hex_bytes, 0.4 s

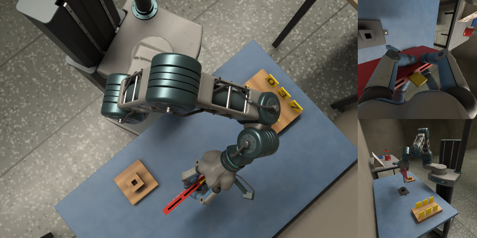R 33 839 -71, -52 74 -43, -85 -49 20, 15, tips 0 -15 154, 20 0 156, 0 19 156, -14 0 153. Base. Camera 1090, -1 99 15, 100 1 0

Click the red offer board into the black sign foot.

7E75616C3800800800FE98008008008008007F48008008008008008007FC800801
